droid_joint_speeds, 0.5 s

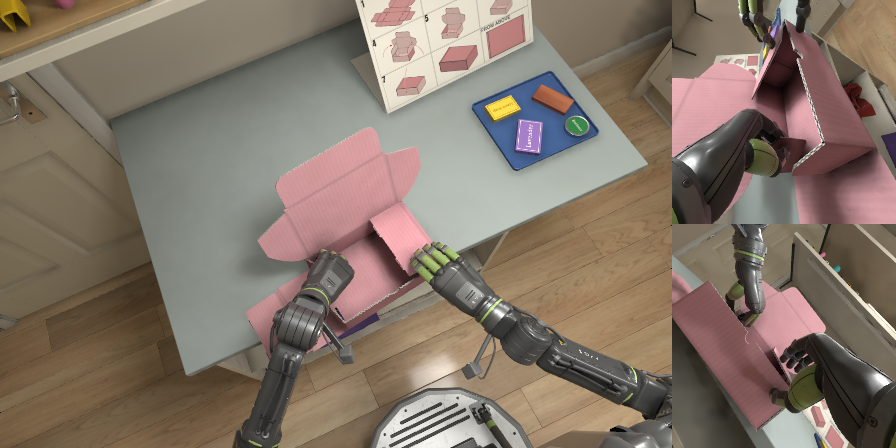R joints -5 27 -33 130 -26 -35 27, 437 -85 932, 75 9 -65, 55 45 70, 43, tips 15 19 124, 21 78 125, 4 75 125, -13 75 122, -27 77 110. L joints 33 31 -40 108 41 -63 -28, 516 95 895, 44 10 -89, -37 92 -8, 0, tips 15 -49 119, 19 -60 125, 4 -57 124, -12 -53 121, -28 -56 109. Torso joints 440. Base. Camera 215 115 1867, 38 -8 -92, -40 -91 -9

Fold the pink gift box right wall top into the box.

[0.62, 0.01, -0.25, 0.04, 0.70, -1.04, -0.40, 0.48, -0.002, -0.006, 0.000, 0.000, 0.000, 0.000, 0.000, 0.000, 0.000, 0.000, 0.000, 0.000, 0.000, 0.000, 0.000, 0.00, 0.00, 0.00, 0.00, 0.00, 0.00, 0.00, 1.00, 0.000, 0.000, 0.000, 0.000, 0.000, 0.000, 0.000, 0.000, 0.000, 0.000, 0.000, 0.000, 0.000, 0.000, 0.000, 0.001, 0.000, 0.000, 0.000]
